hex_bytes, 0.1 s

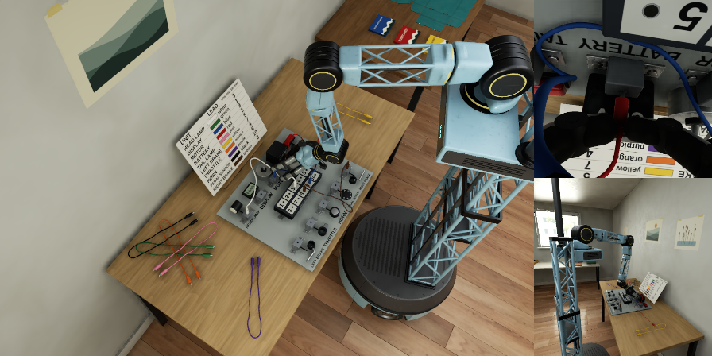R 100 1581 1087, -62 69 37, -47 5 -88, 4, tips 0 -17 159, 30 96 175, 0 11 161, -30 94 176. Base. Camera 1657, 0 85 53, 100 0 0

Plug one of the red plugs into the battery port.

8217FE81C800800800FFF800800800800800800800800800800800800800800800
